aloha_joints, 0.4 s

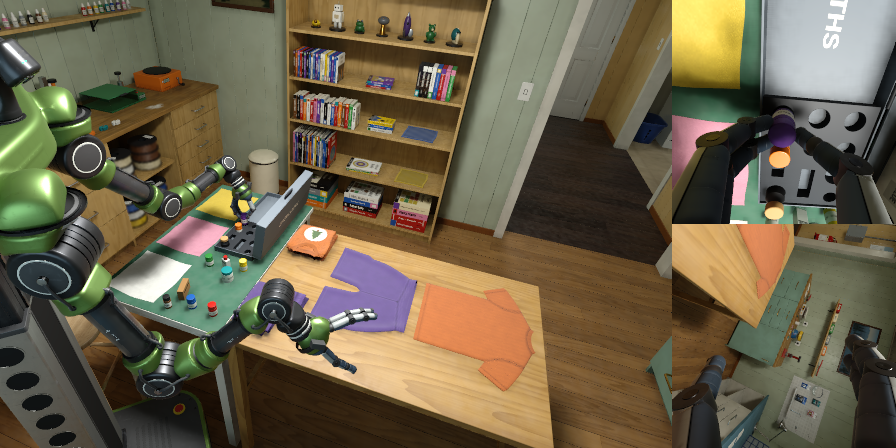R joints 18 12 123 -12 -100 -20, 624 -415 1121, 91 -27 -31, 38 26 89, 126, tips 0 -75 146, 12 74 147, -12 74 147. L joints 40 33 62 40 -91 98, 580 543 876, 0 0 -100, 71 -70 0, 20, tips 0 18 145, 12 -20 147, -12 -17 146. Torso joints 658. Base. Camera 274 -916 1895, 38 72 -58, 90 -43 6
[0.693, 0.583, 1.078, 0.694, -1.580, 1.703, 0.16, 0.000, 0.018, 0.145, 0.012, -0.020, 0.147, -0.012, -0.017, 0.146, 0.311, 0.204, 2.147, -0.218, -1.754, -0.342, 1.00, 0.000, -0.075, 0.146, 0.012, 0.074, 0.147, -0.012, 0.074, 0.147, 0.658, 0.000, 0.000, 0.000]

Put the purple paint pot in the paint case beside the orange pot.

[0.693, 0.585, 1.036, 0.695, -1.548, 1.676, 0.04, 0.000, 0.009, 0.142, 0.012, -0.010, 0.144, -0.012, -0.010, 0.144, 0.311, 0.204, 2.147, -0.218, -1.754, -0.342, 1.00, 0.000, -0.075, 0.146, 0.012, 0.074, 0.147, -0.012, 0.074, 0.147, 0.658, 0.000, 0.000, 0.000]
